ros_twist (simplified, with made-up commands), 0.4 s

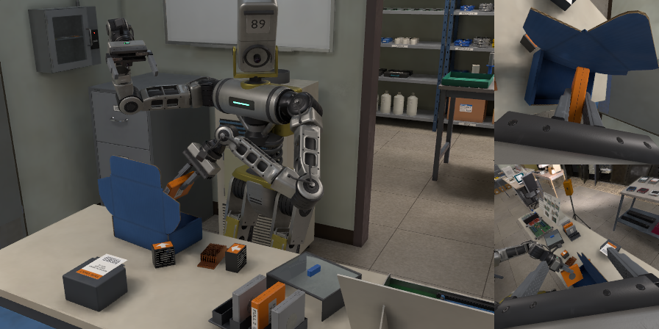R 460 -97 530, 28 78 -56, 94 -33 1, 110. L 422 36 202, 47 -51 -72, 6 -79 60, 21. Base. Camera 1406 1251 791, -69 -65 -32, -68 73 -1

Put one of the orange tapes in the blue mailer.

right_twist: {linear: {x: 0.000, y: 0.000, z: 0.000}, angular: {x: 0.00, y: 0.00, z: 0.00}}
right_gripper: {position: 0.110}
left_twist: {linear: {x: 0.065, y: -0.206, z: -0.049}, angular: {x: -0.13, y: -0.10, z: 0.16}}
left_gripper: {position: 0.013}
cmd_vel: {linear: {x: 0.000, y: 0.000}, angular: {z: 0.000}}
